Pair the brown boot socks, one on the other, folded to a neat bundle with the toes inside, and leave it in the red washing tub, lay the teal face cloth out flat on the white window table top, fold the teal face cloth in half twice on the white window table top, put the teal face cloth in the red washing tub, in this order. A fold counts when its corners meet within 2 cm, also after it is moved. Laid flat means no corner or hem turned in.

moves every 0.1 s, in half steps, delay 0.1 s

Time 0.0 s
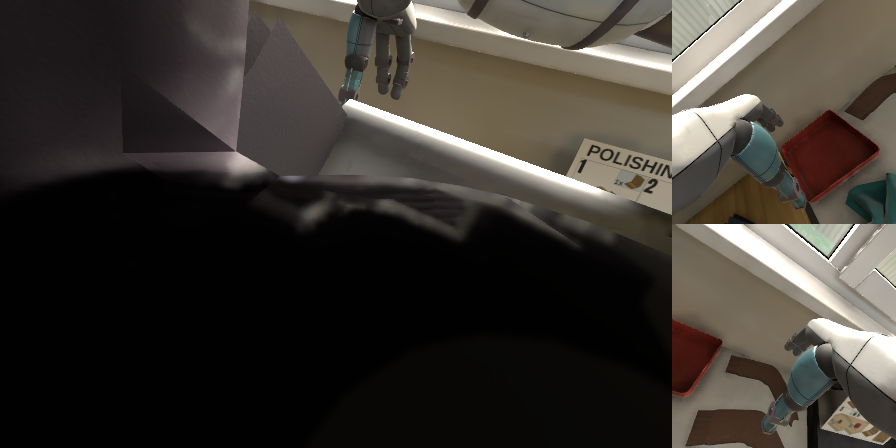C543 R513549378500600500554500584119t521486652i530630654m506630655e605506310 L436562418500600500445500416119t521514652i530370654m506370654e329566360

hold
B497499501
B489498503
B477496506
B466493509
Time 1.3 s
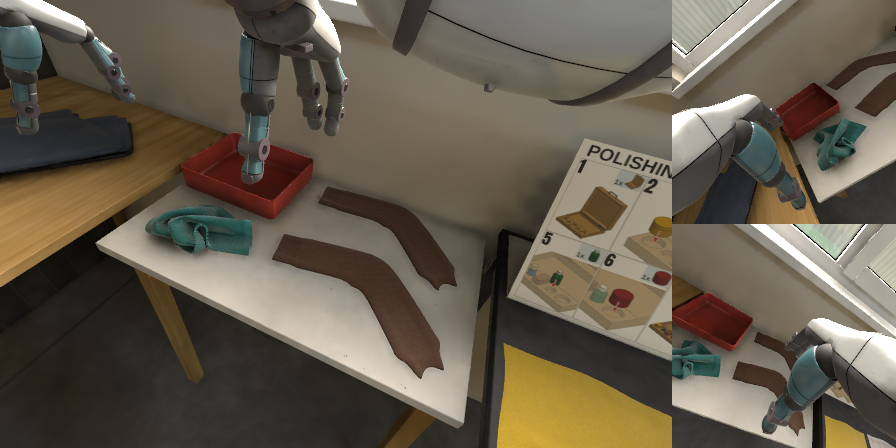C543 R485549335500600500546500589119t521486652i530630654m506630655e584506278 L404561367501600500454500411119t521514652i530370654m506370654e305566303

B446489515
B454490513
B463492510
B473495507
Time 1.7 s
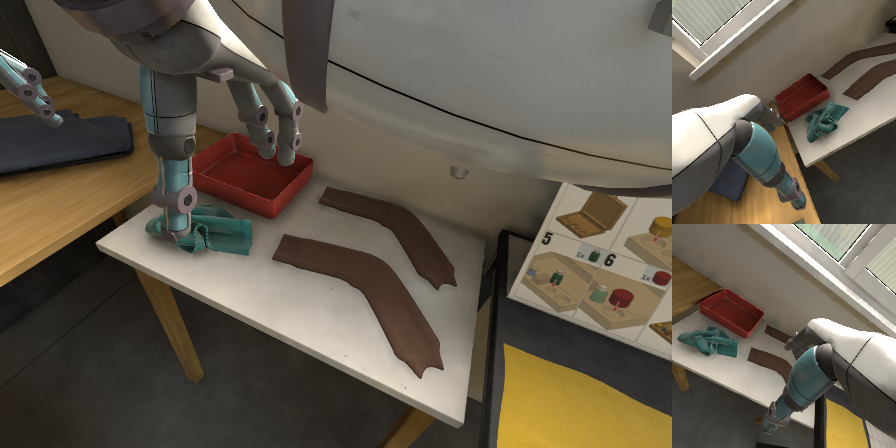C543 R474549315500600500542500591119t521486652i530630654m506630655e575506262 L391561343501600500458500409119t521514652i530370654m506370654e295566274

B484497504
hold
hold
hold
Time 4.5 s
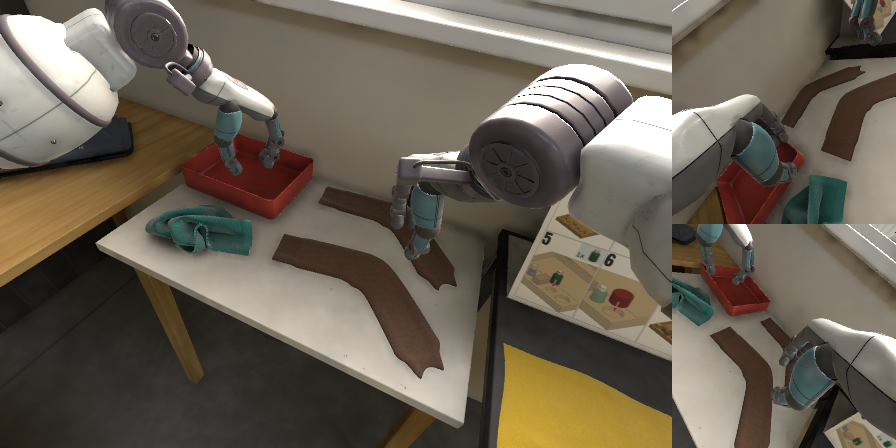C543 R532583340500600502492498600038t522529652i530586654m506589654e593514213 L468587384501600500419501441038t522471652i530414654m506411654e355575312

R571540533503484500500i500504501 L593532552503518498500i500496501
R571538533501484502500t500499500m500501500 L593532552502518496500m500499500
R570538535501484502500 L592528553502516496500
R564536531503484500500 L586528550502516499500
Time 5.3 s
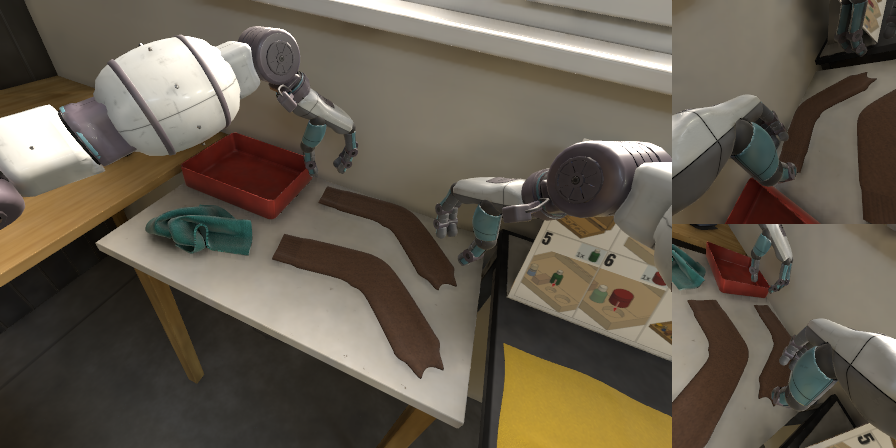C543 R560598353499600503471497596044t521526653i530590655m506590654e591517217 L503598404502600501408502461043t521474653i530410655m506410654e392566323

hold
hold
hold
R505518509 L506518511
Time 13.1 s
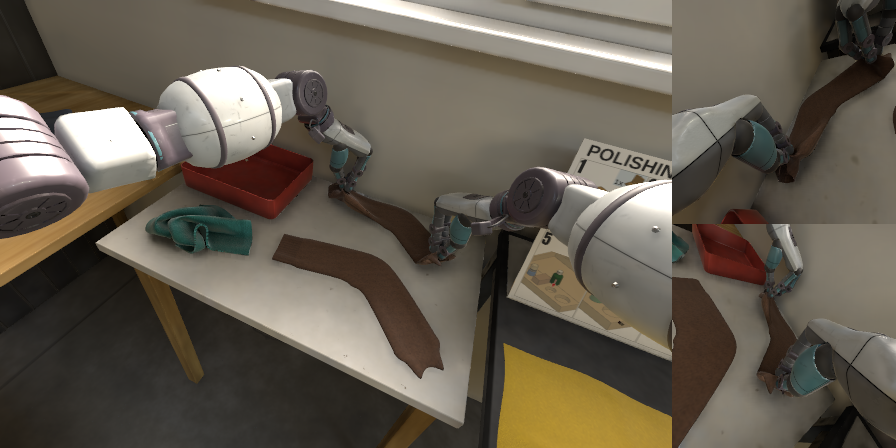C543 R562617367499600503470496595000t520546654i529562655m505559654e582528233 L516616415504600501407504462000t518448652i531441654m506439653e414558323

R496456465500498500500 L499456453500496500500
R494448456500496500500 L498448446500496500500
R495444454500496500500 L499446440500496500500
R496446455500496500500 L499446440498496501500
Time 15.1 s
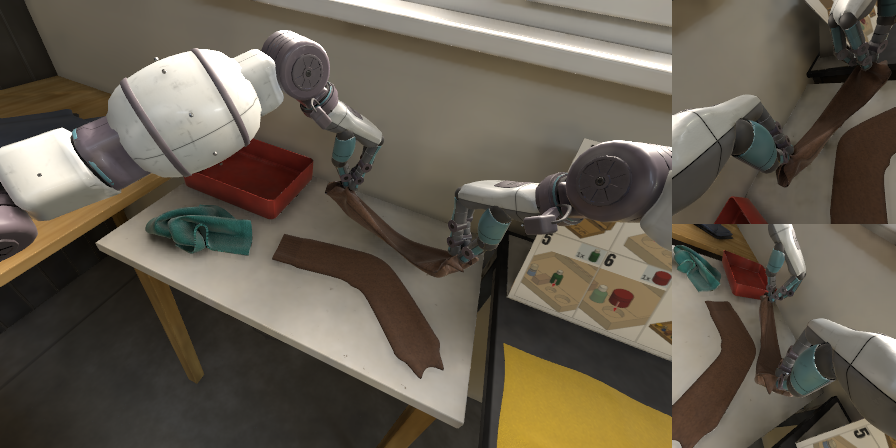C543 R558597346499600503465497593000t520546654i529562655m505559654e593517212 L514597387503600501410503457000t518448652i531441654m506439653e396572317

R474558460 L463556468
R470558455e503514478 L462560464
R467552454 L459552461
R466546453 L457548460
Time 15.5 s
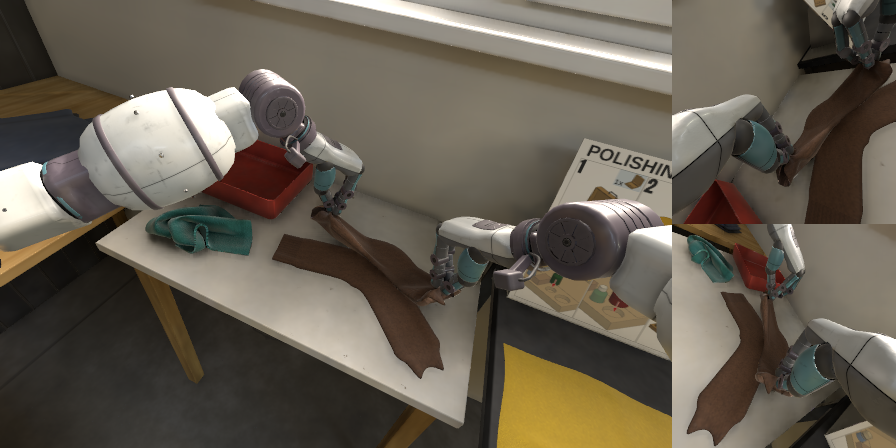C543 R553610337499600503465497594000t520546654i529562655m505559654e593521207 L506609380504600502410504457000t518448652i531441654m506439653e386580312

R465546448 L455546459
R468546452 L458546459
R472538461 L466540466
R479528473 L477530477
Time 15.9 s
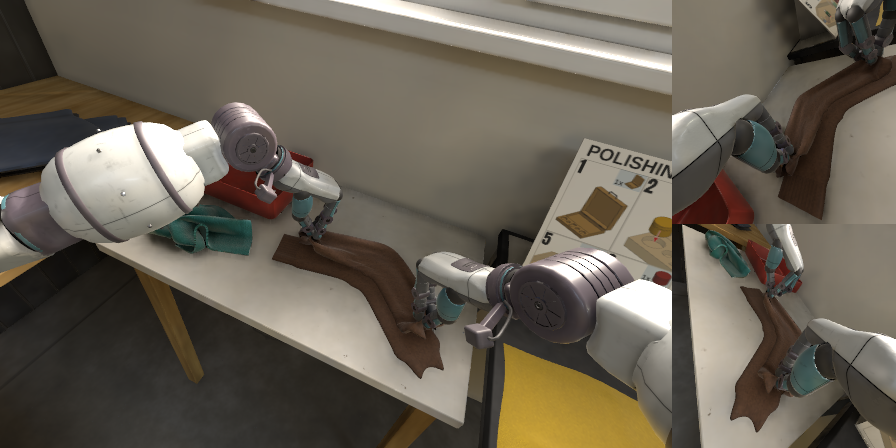C543 R545620327499600503465496593000t520546654i529562655m505559654e593525201 L497619372504600502410504457000t518448652i531441654m506439653e374586304

R490516487 L489514489
hold
R500500500
L500502500
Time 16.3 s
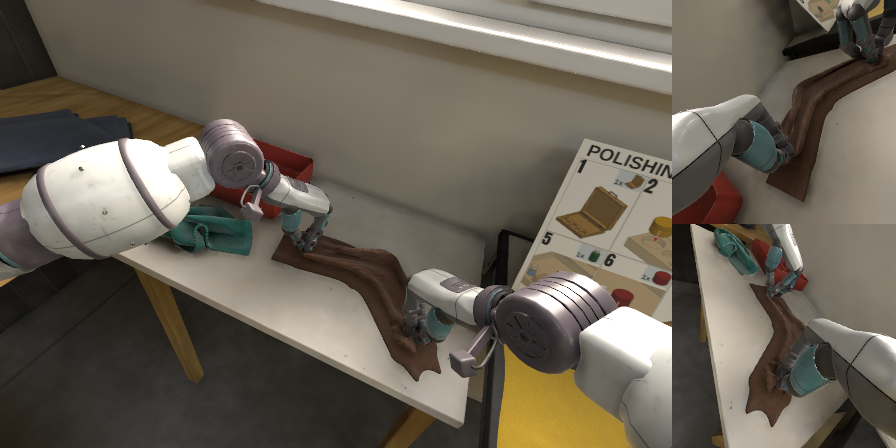C543 R543623323499600503465496593000t520546654i529562655m505559654e593527199 L494623368504600502410504457000t518448652i531441654m506439653e371588301

hold
hold
hold
Rt505530487i500481491m502494496 Lt507477491i498515493m500506497
R500502497t503513495i500498498m501507500 L497500500t505494497i500499499m499492501
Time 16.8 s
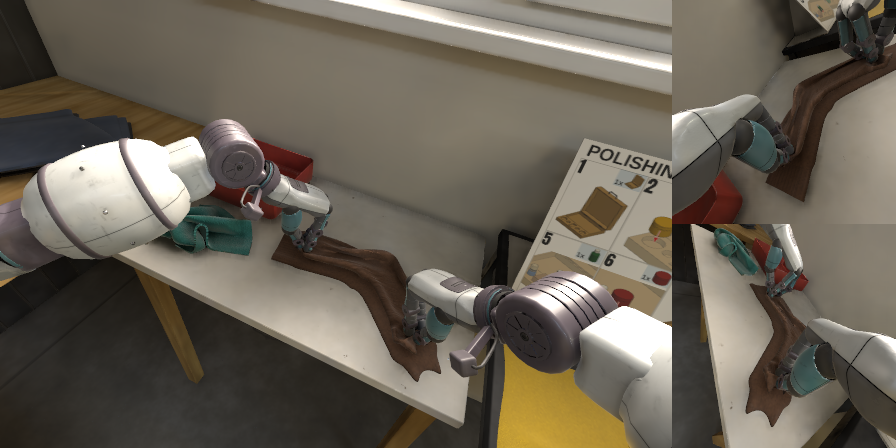C543 R542623323498600503465497593000t520546654i529562655m505559654e593526199 L494623368504600501410504457000t518448652i531441654m506439653e371588301

R502500496t502490499i502518500m500520501 L496500498t504516501i500479501m500479501
R502500493t502479500i503524500m500525502 L493500498t504525502i501473501m499475501
R504500492t502476501i501522500m500519500 L492500496t504527502i499477500m500482500
R504500492t500487500i500513500m500512500 L492500496t501514501i499486500m500491500
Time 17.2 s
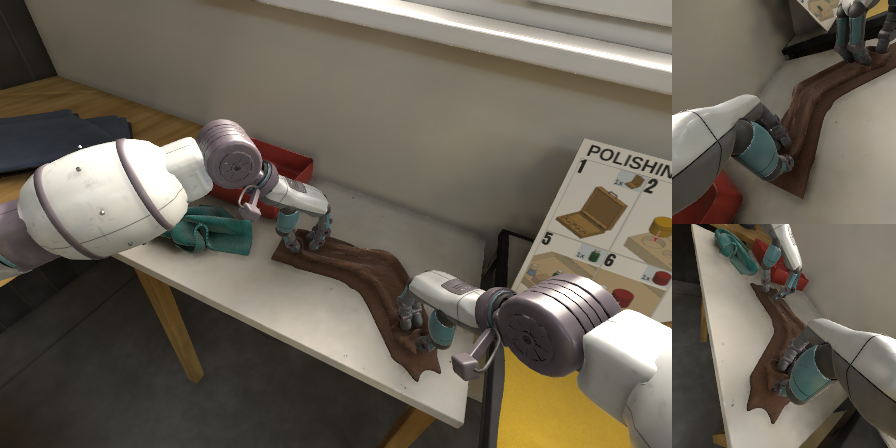C543 R543624322498600503465497593028t521533653i530582655m506581655e593526199 L493623368504600501410504457027t521466653i531419655m505416655e370589301

R502500493t500497500i500505500 L495500496t500504500i499495500
R502500493i500501500 L493500498
R504502492e502492496 L492500496
R504500492 L492500496
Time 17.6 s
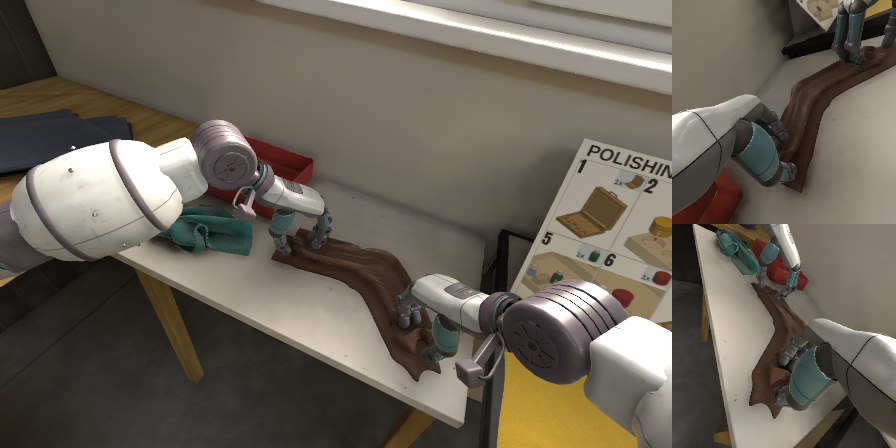C543 R544624321498600503465496593043t521526653i530589655m506589655e594526197 L491623367504600502410504457042t522474653i530411655m505411654e368589301

R502500493 L495500496
R501500492 L492502496
R504500492 L492500496
R502498493 L493498498
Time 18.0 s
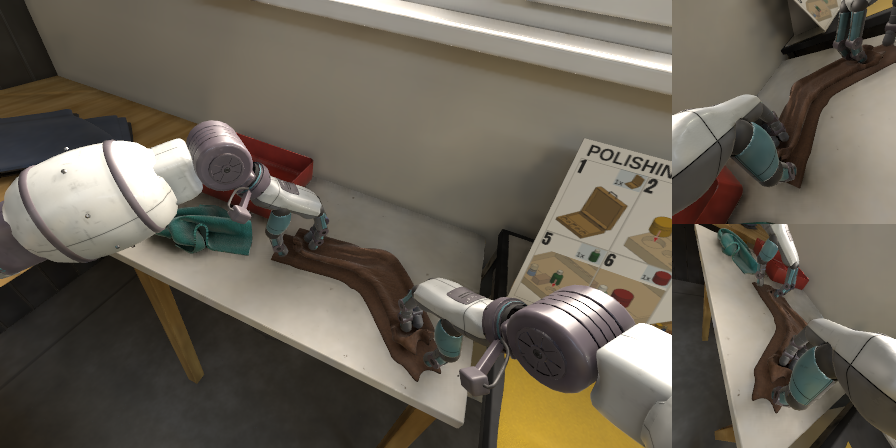C543 R544624319498600503465497593043t521526653i530589655m506589655e594525196 L489623366504600501410504457042t522474653i530411655m505411654e366589300

L496500498
R500500500
hold
hold
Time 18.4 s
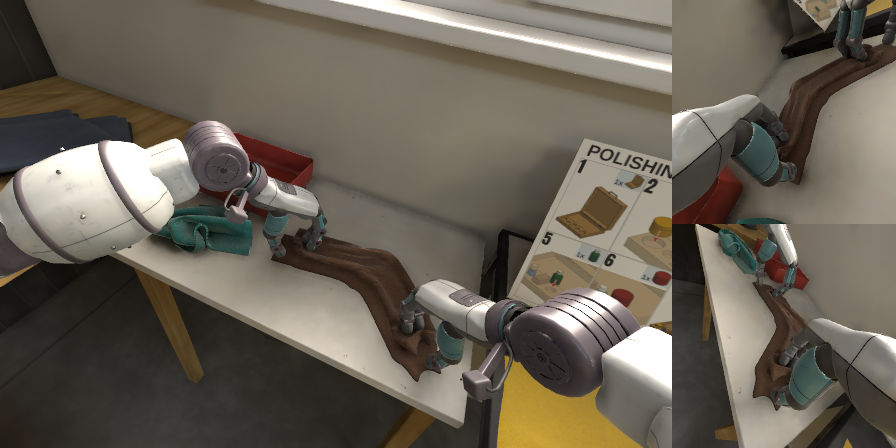C543 R544624318498600503465497593043t521526653i530589655m506589655e594525195 L489623366504600501410504457042t522474653i530411655m506411654e365589300

R500480500 L500478500
R500458500 L501458502500506500500
R502448499500500497500 L501448504500516500500
R500456497 L500454503498526501500
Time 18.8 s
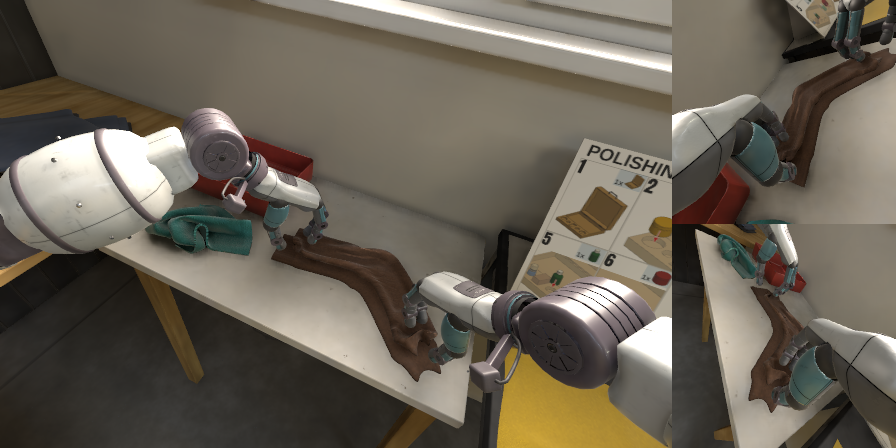C543 R545618318499600503465496593043t521526653i530589655m506589655e595523194 L489617366504600502409504460042t522474653i530411655m506411654e365588301

R501464502 L502462506500532500500
R502470503 L502470506500536500500
R503478500 L501478507498536501500
R503480500 L502480506498536501500
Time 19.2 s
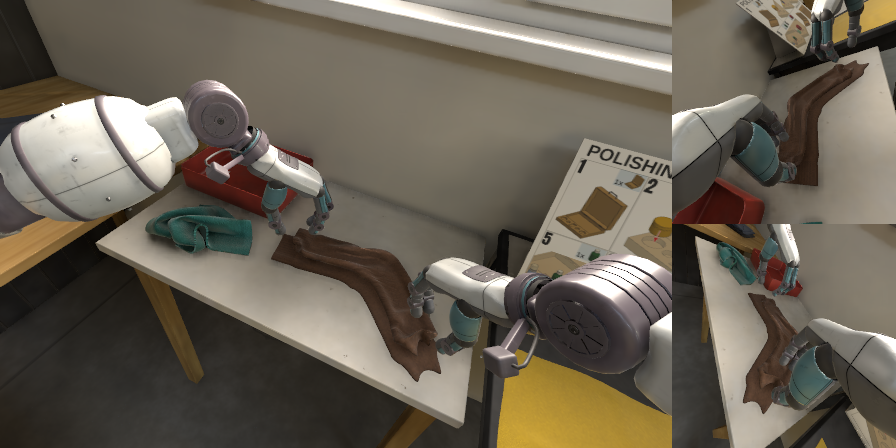C543 R545610318500600503465497593043t521526653i530589655m506589655e595520192 L489610367504600501402504483042t522474653i530411655m506411654e366581308

R503484500 L501484504498536501500
R503486500e503486500 L502484506500534500500
R503488500 L502486506500532500500
R503488500 L501490504498528501500
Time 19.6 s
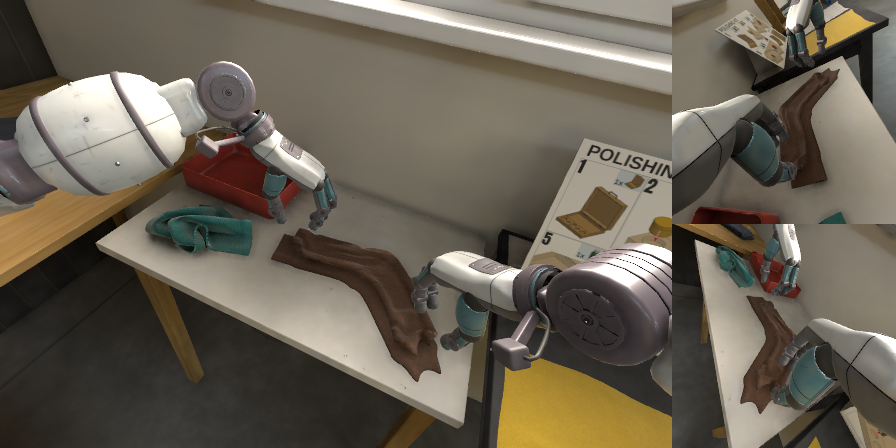C543 R545607318500600503465497593043t521526653i530589655m506589655e596518191 L489606368504600500400503509042t522474653i530411655m506411654e369576315

R502492499 L500492503498522501500
R500494500 L501494502498516501500
hold
hold
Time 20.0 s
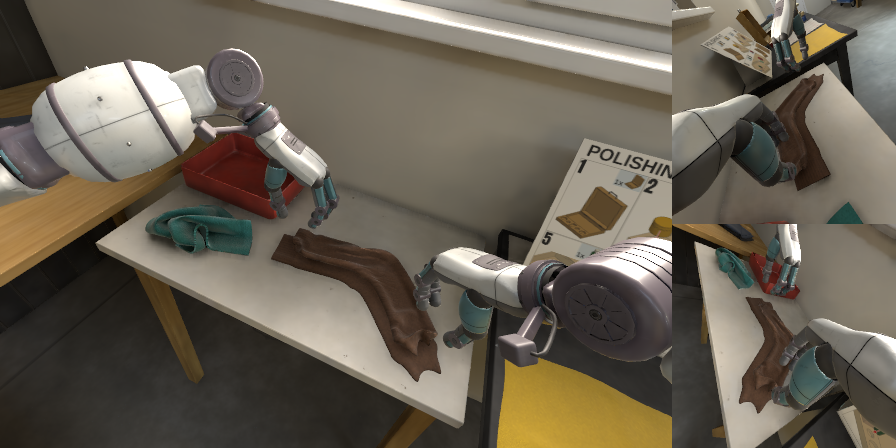C543 R546605318500600503465497593043t521526653i530589655m506589655e596517191 L489605369503600499403503524042t522474653i530411655m506411654e372572318

hold
hold
R498512507t500499500i500501500m500501500 L512512503502502499500i500499500m500498500
R494528512 L526526508
R494544515 L535542509499504498500
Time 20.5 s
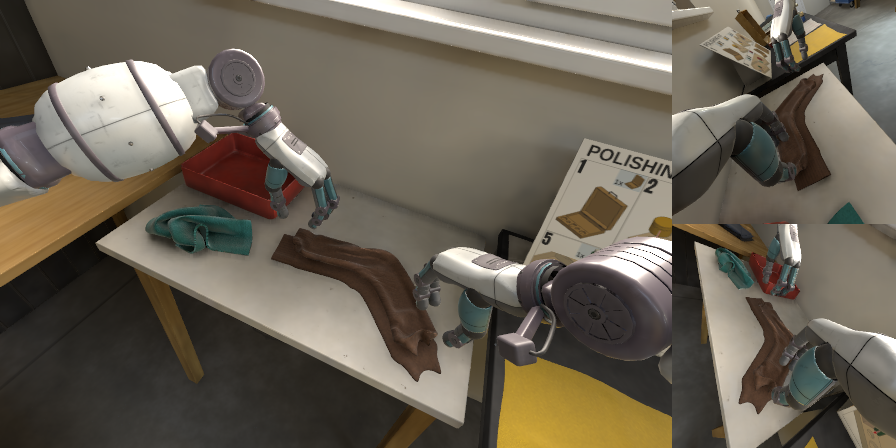C543 R545606319500600503465497593043t521526653i530589655m506589655e596517192 L490605369503600500403503525042t522474653i530411655m505411654e373572318

R495552516501500502500 L537548512499504498500
R494554515 L530552507500504500500
R497552510 L519548505
R498542504 L508542501
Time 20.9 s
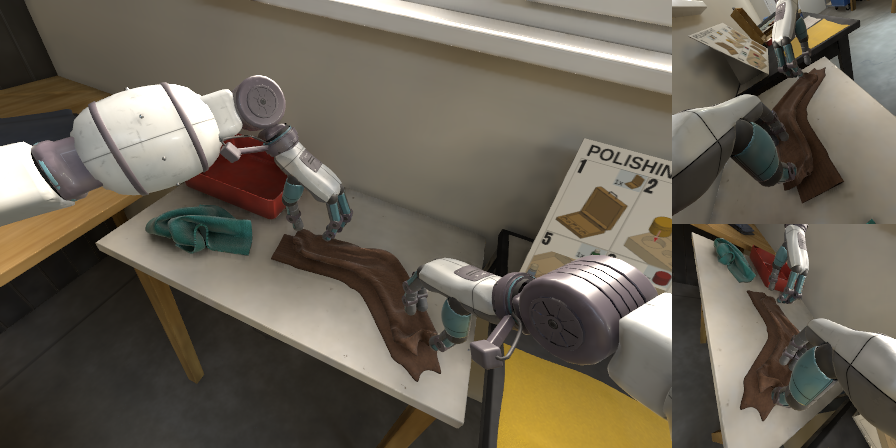C543 R544616322499600503465496593044t521526653i530590655m506590655e594523197 L498615371504600498404504527044t522474653i530410655m505409654e382573317

R497532500 L503532500502500499500
R500518500 L500518500
R500506500
hold
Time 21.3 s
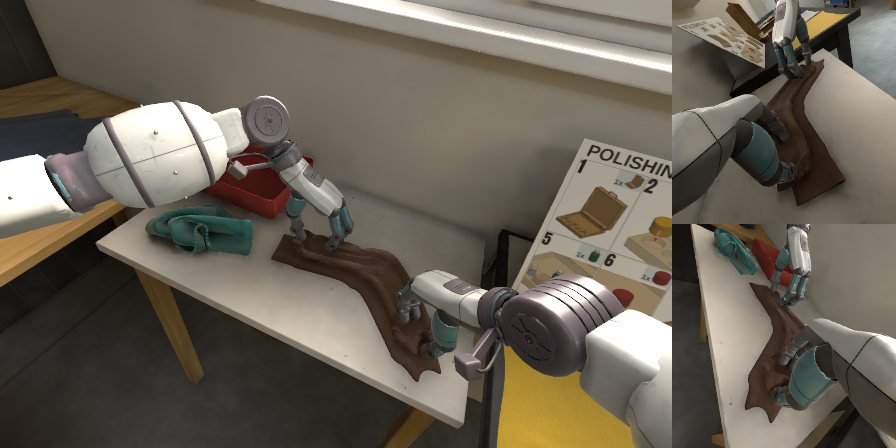C543 R544624323499600504465496593044t521525653i530590655m506590655e593526198 L499622371504600499404504528044t522474653i530410655m505409654e384575316

hold
hold
L500504500
L500506500
L500508500
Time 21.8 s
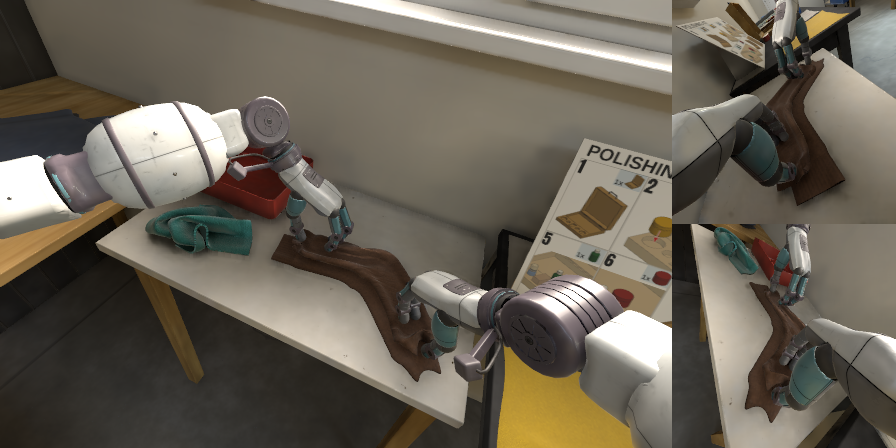C543 R544624323499600504465496593044t521525653i530590655m506590655e593526198 L499623371504600499404504528044t522474653i530410655m505409654e384575316

L500508500
L502508499
L502508499t500501500
L500508500
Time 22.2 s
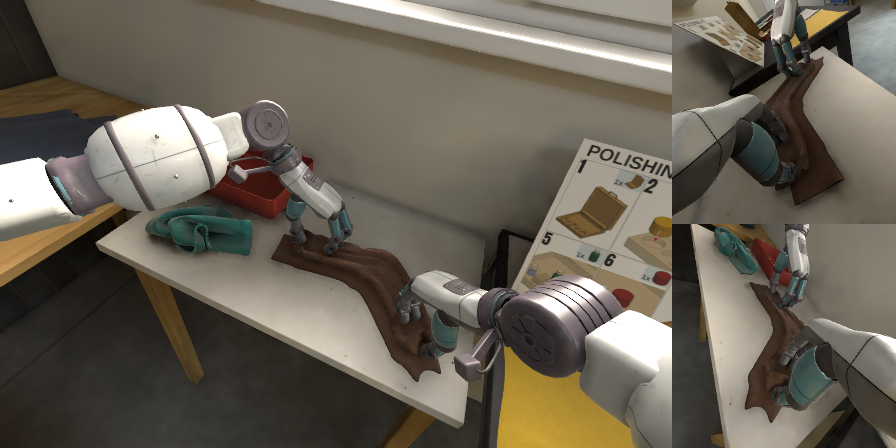C543 R544624323499600504465496593044t521525653i530590655m506590655e593526198 L499624371504600499404504528044t522474653i530410655m505409654e384576315

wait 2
L500508500
Rt500504500i500497500m500496500 Lt500497500i500503500m500503500
R500500503t500506500i500495500m500494500 L502508499t500496500i500505500m500505500
Ri500495500 L504508499i500505500m500505500
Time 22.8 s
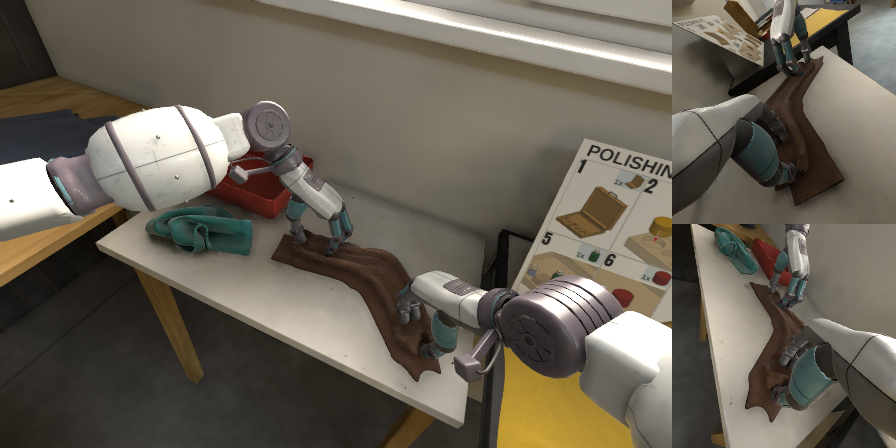C543 R544624323499600504465496593043t521526653i530589655m506589655e593526198 L499624371503600499404503528043t521474653i530411655m505410654e384576315

Rt500505500i500495500m500494500 L506508498t500496500i500505500m500505500
R500500503t500504500i500495500m500494500 L506508498t500496500i500505500m500505500
R501500504t500504500i500495500m500494500 L506508498t500495500i500505500m500505500
Rt500504500i500495500m500494500 L504508499i500505500m500505500
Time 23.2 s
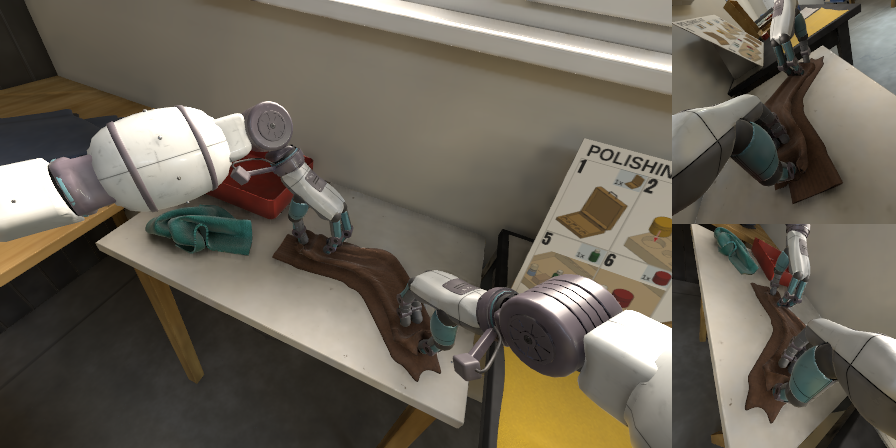C543 R543624323499600504465496593029t522533653i530583655m506581655e593526199 L500624371503600500404503528035t521472653i530417655m506417654e385576315

R500500503t500504500i500495500m500494500 L504508499t501495500i500505500m500505500
Rt500505500i500495500m500494500 L504508499t501495500i500506500m500505500
R500500503t500505500i500495500m500494500 L507510499t501494500i500506500m500505500
Rt500505500i500495500m500494500 Lt500494500i500506500m500505500
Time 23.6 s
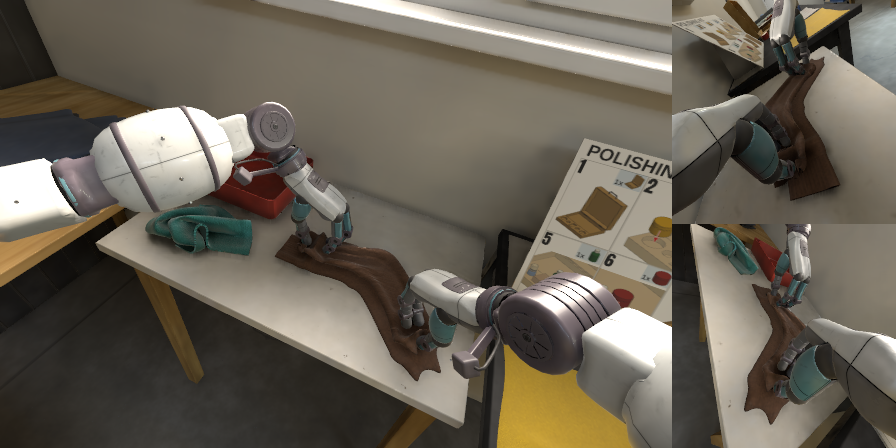C543 R543623323499600504465496593017t522538653i530576655m506574655e593526199 L501624371503600500404503528025t521469653i530423655m506423655e386575315

R501502504t499505500i500495500m500494500 L504510499t500494500i500506500m500505500
Rt499505500i500494500m500494500 L506510498t500494500i500506500m500505500
R500500503t500505500i500494500m500494500 L506510498t501493500i500507500m500505500
R500500503t500505500i500494500m500494500 L504510499t501493500i500507500m500506500
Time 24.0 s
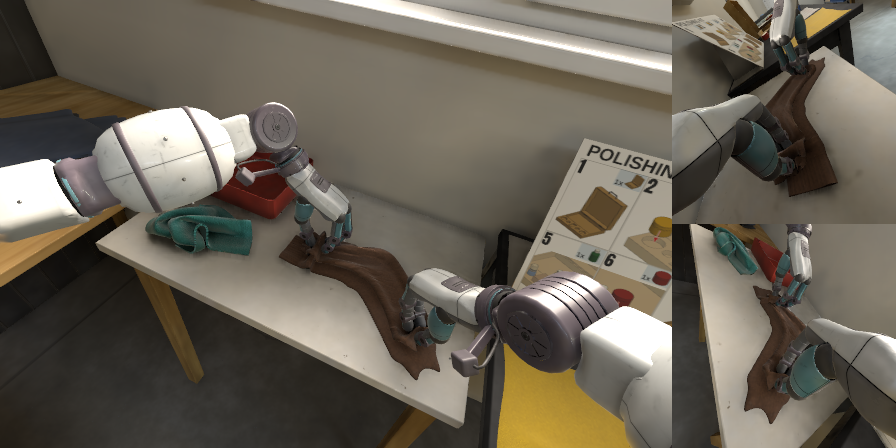C543 R543624324499600504464496593004t521544653i530570655m506566655e593527200 L502624370503600500404503528014t521464654i530430655m506429655e387575315

Rt500506500i500494500 Lt501498500i500508499m500506500
Rt500507499i500494499m500497499 Lt501499499m500506499
Rt500504499i500496499 Lt501494499m500501500
Rt501516495i499489496m501494497 Lt502482496i499509497m501503498
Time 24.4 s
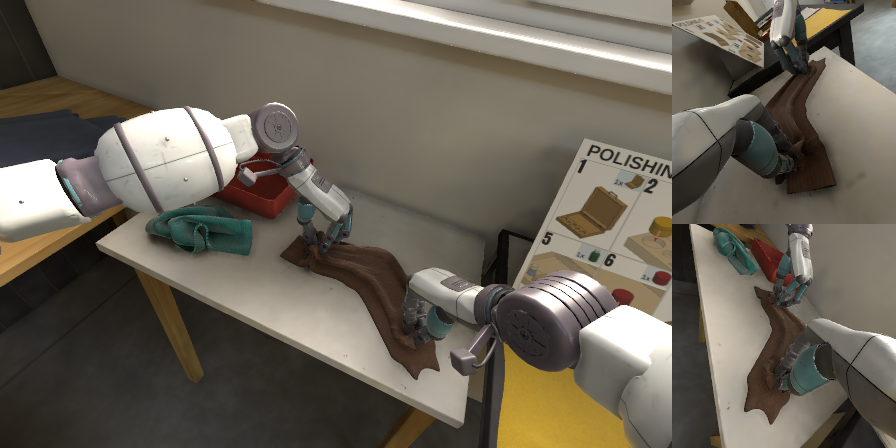C543 R543623324499600504465496593000t521546655i530565656m506562656e593527200 L503624370503600500404503528005t521463654i530438655m505436655e387575315

Rt503527490i499482493m501491495 Lt503471491i499515493m501507496
Rt504535485i499477489m501488493 Lt504464487i499520491m501510495
Li499521490
Rm501490494
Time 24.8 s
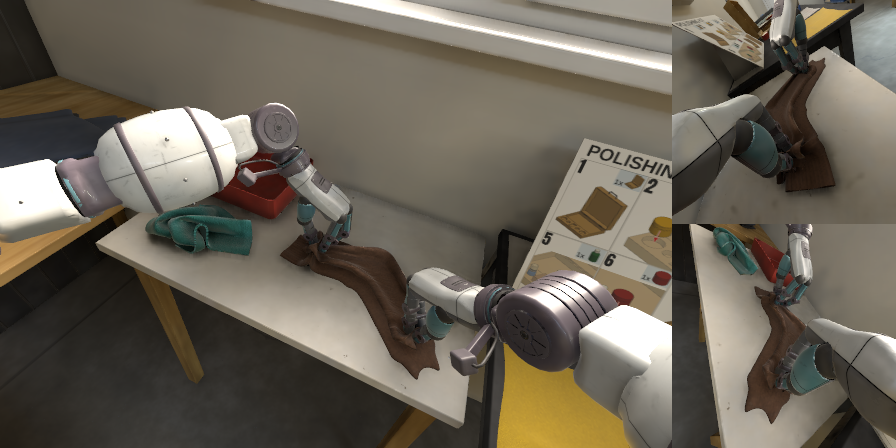C543 R543623324499600504465496593000t522547654i530564655m506560655e593527200 L503624370503600500404503528001t521459654i530438655m506438654e387575315

Lt504466487m501509496
Ri500476490
Lm500509495
hold
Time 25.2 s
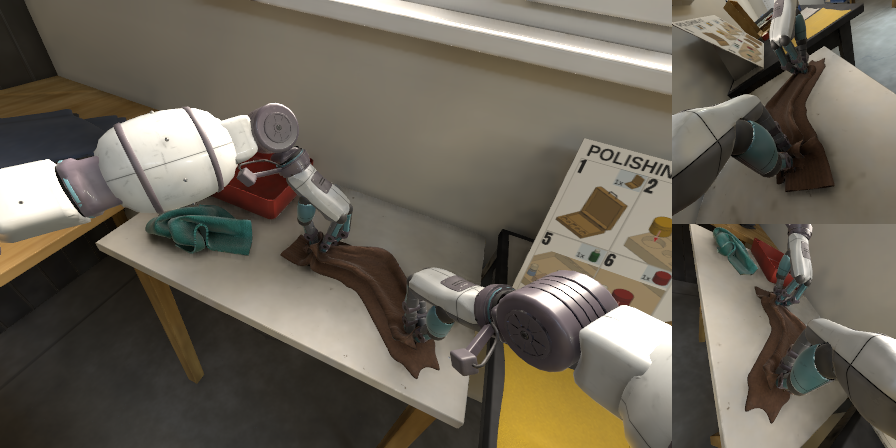C543 R543623324499600504465496593000t521548654i529565655m505560654e593527200 L503624370504600499404504528001t520459654i528437655m507438654e387575315

R501502502 Li500523490
hold
Lt505465487
R501502502
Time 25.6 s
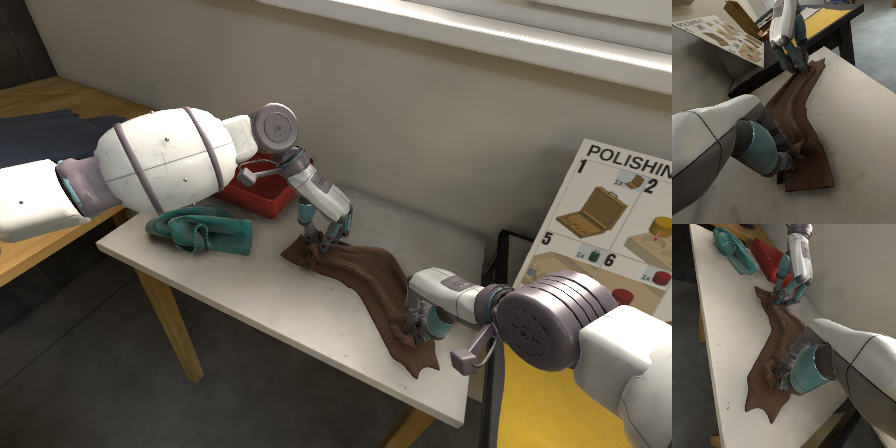C543 R543623324499600504465496593000t521547654i529564655m505560654e593527200 L503624370504600499404504528000t521459654i529438655m505439653e387575315

Lm502509496
R501502502
hold
hold
R500486500e504486502 L500494500m500509495
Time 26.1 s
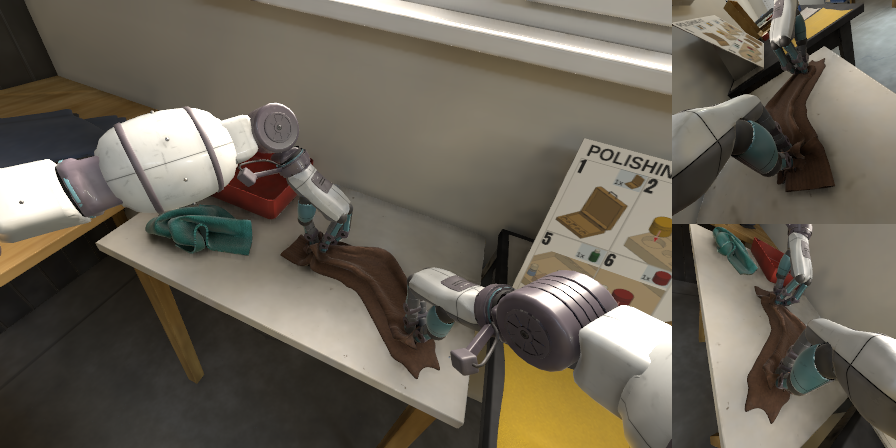C543 R543624324499600504465496593000t521547654i529564655m505560654e593527200 L503624370504600500404504528000t521459654i529438655m507439654e387575315

R500468500 L499476498
R499456488 L494458492t504464486
R494456469 L484446482
R493466462 L477456477
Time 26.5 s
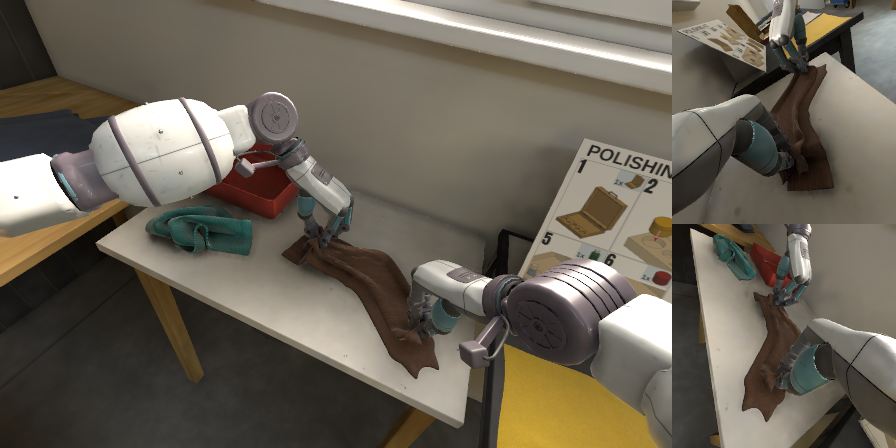C543 R543617323499600504465496593000t521547654i529564655m505560654e594523198 L502618369504600499404504528000t521459654i529438655m505439654e386575316

R494478466 L481470479
R497492480 L489488489
hold
hold
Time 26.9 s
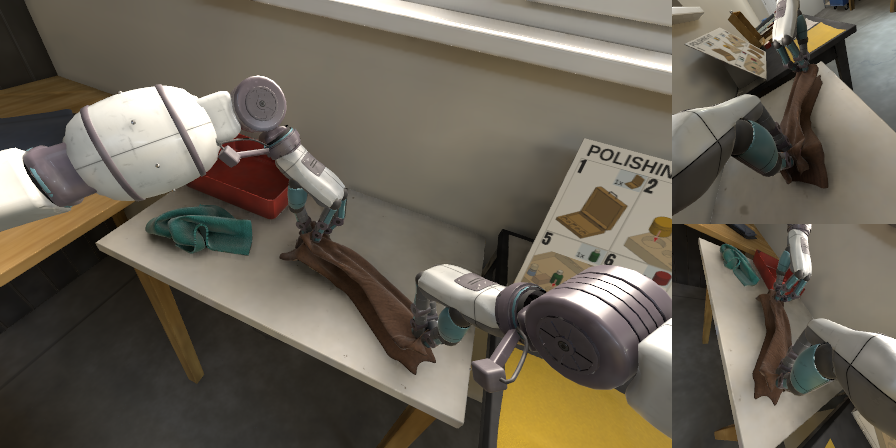C543 R542613316499600504465496593000t521547654i529564655m505560654e595521191 L498612365504600500404504528000t521459654i529438655m505439654e380575316

hold
hold
hold
hold
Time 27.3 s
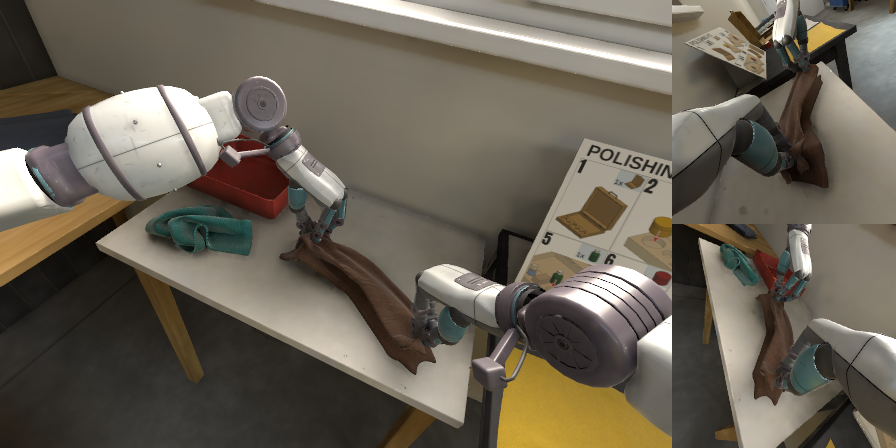C543 R542613317499600504464496593000t521547654i529564655m505560654e595521192 L498612366504600499404504528000t521459654i529438655m505439654e380575316

R499500498
hold
hold
hold
R501512492500496500500 L491512495500502500500
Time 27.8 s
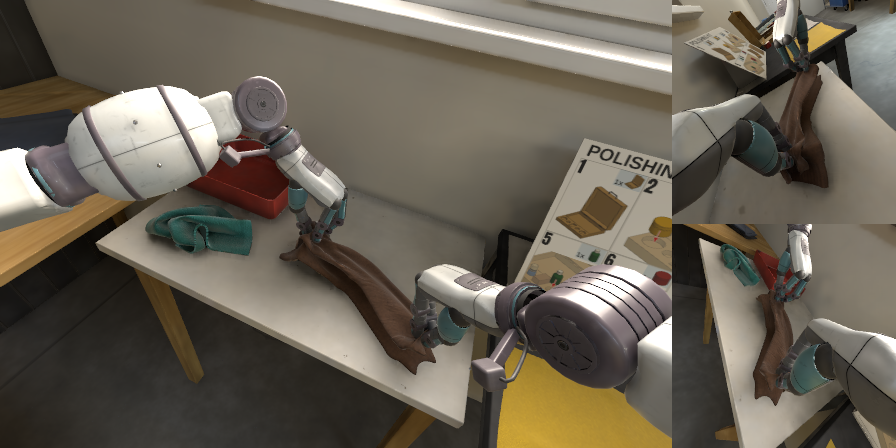C543 R542613316499600504464496593000t521547654i529564655m505560654e595521191 L498612366504600499404504528000t521459654i529438655m505439654e380575316

R502526486498494501500 L481526489500504500500
R501536482498494501500 L475538487498504501500
R501538482500494500500 L476540488501504502500
R503538488 L483538491
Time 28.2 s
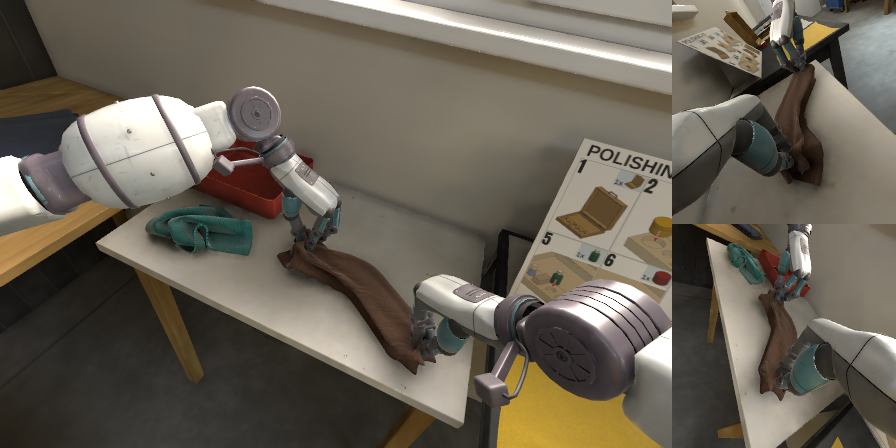C543 R542617314498600503461497592000t521547654i529564655m505560654e595522191 L495617364504600499405504530000t521459654i529438655m505439654e377577314

R501530494500498500500 L491532495
R500516500 L498516501
R500506500
L500504500
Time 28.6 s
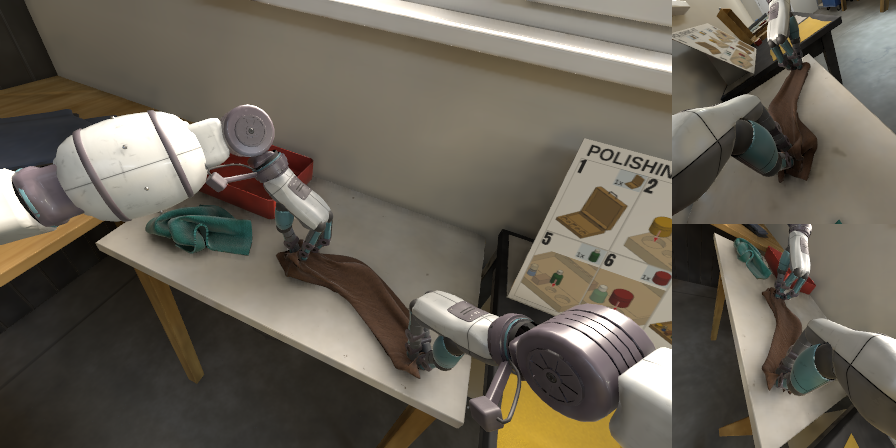C543 R542623312498600503459496591000t521547654i529564655m505560654e595524191 L493623363503600499405503531000t521459654i529438655m505439654e375579312

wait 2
Rt504533486i500478490m502491495 L498502501t504465486i499522490
Rt503521491i501492496m501500497 Lt503476492i500508497m501500498
R502500499t501497498i501509500m500516500 L494502502t501498498i500490501m500483501
Rt500481499i501523499m500521500 L492502503t500513499i500476499m500477501
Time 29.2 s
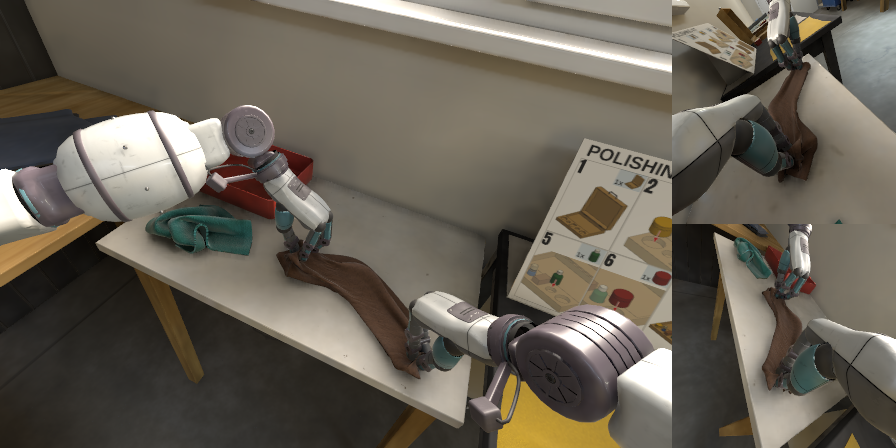C543 R542623312498600503459496591000t521548654i529565655m506561654e595524191 L493623363503600499405503531000t521458654i530437655m506438654e375579312

R500500497t500476501i500523500m500525501 L492502503t500519500i500477500m500482500
Rt500482501i500517500 L492502503t500517500i500478498m500484500
Rt500493500i500506500m500507500 L491500502t500508500i500492499m500492500
R502500499t500499500 L491500502i500499499m500496500
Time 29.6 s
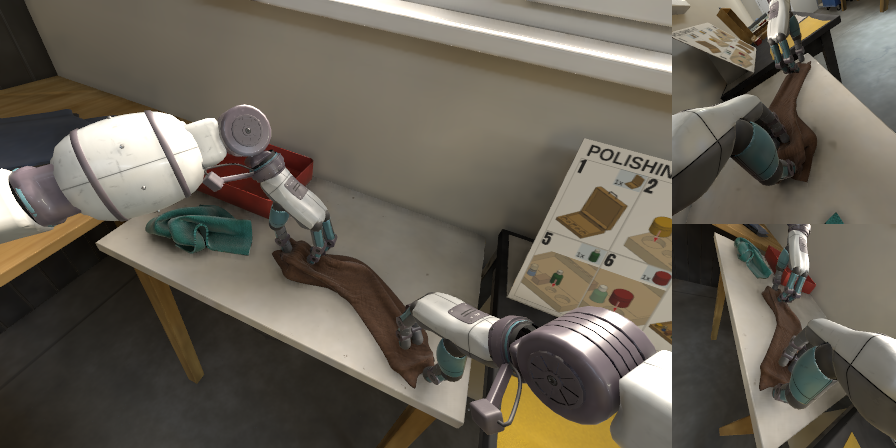C543 R542623312498600503459496591040t521528653i530589655m506588654e595524190 L491624363503600499405503531039t521473653i530411655m506414654e374579312

R500500497i500499500 L492500503
R500500497 L492500503
R500500497 L491500502t500499500i500499500
L491500502t500492499i500502500m500502500
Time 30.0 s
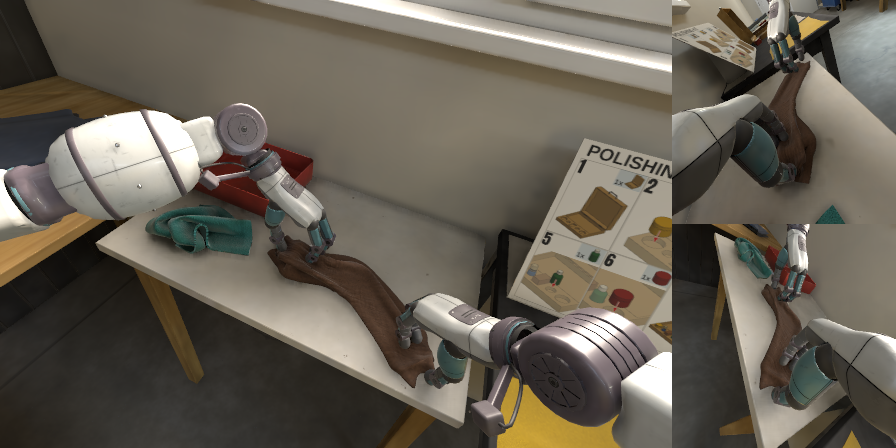C543 R542623311498600503459496591042t521526653i530589655m506589654e595524190 L489623364503600499405503531044t521475653i530410654m506410654e373579312

R502500499 L492500503t501487498i500506499m500504499
R502500499 L492500503t501485497i500508499m500505499
Lt501491498
Lt500498500i500502500
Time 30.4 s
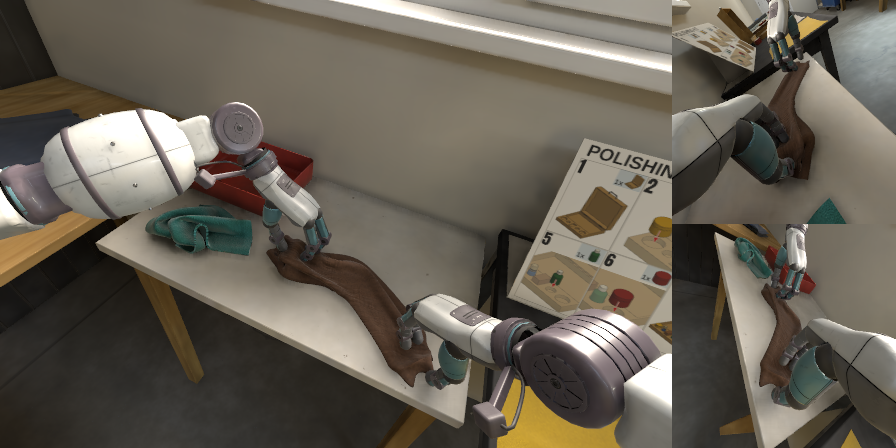C543 R543623311498600503459496591042t521527653i530589655m506589654e595523189 L488624364503600499405503531028t522463651i530415653m506414653e371579312

Lt499503502i500499501
Lt499505502i500498501m500500501
Lm500501501
hold
R500498500 L500498500
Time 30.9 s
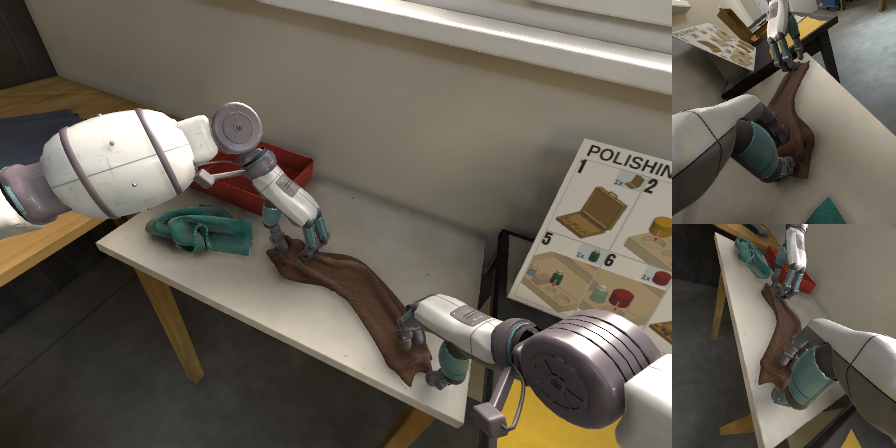C543 R543623311498600503459496591042t521527653i530589655m506589654e595523189 L487623364503600499405503531028t522464652i530416654m506416654e371579312

R500480497e503484498 L500480500t500502500
R500458497 L500458503
R502436496 L498436514
R504430489 L497430522t500506501i500497501m500496500
